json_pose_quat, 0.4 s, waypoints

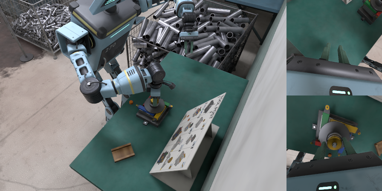R 539 -182 117, 0 0 -100, 56 -83 0, 52. L 504 256 148, 40 -51 -76, -78 -62 0, 25. Base. Camera 922 -791 1003, -39 51 -76, 81 59 -1
{"right": {"position": [0.539, -0.182, 0.117], "rotation": [0.001, 0.956, 0.292, -0.001], "gripper": 0.052}, "left": {"position": [0.504, 0.256, 0.148], "rotation": [0.153, 0.845, -0.408, 0.311], "gripper": 0.025}, "base": [0.000, 0.000, 0.000]}

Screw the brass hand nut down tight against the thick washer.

{"right": {"position": [0.540, -0.183, 0.117], "rotation": [-0.001, 0.737, 0.676, -0.002]}, "left": {"rotation": [0.149, 0.849, -0.403, 0.308]}}
